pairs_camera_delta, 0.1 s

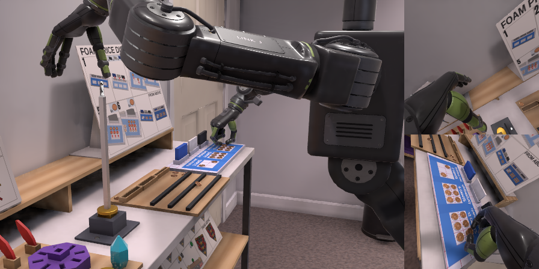R 76 41 1531, 0 97 22, -90 10 -42, 6, tips 18 32 107, 19 60 108, 7 44 64, -10 42 58, -21 41 52. L -252 -132 884, 0 97 22, 95 7 -30, 96, tips 15 12 123, 21 -106 124, 4 -106 125, -13 -107 122, -28 -104 102. Base. Camera 395, 1 -97 -22

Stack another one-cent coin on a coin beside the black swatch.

R: position x=+1 y=+0 z=+0 grip=-6 thumb thumb_x=+0 thumb_y=+3 thumb_z=-2 index index_x=+1 index_y=-4 index_z=-2 middle middle_x=+0 middle_y=+0 middle_z=+0 ring ring_x=+0 ring_y=+0 ring_z=+0 little little_x=+1 little_y=+0 little_z=+0 | L: position x=+0 y=+0 z=+0 | base forward=+0 left=+0 turn_left=+0.0
